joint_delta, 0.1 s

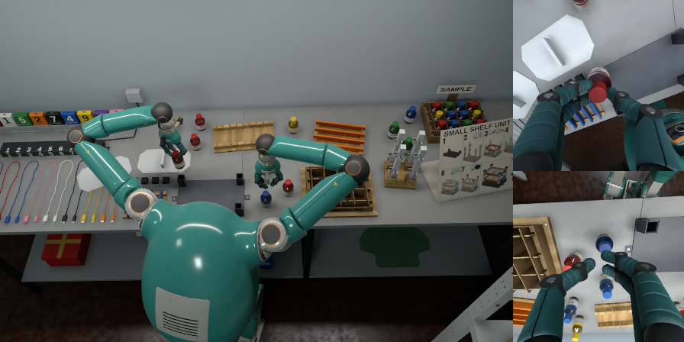R joints 145 76 -86 134 120 -85 -20, 344 -142 153, -1 -1 -100, -27 96 -1, 8, tips 0 -13 145, 12 11 146, -12 12 146. L joints 138 92 -78 128 -60 97 -38, 376 237 185, 1 1 -100, -26 -97 -1, 17, tips 0 19 145, 12 -16 147, -12 -15 146. Torso joints 348. Base. Camera -524 -407 1551, 54 19 -82, 26 -96 -5

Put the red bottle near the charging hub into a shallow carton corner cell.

R500502500501500500499500t500501500i500499500m500499500 L501498500499501501501485t500490496i500509497m500507498 B500497500
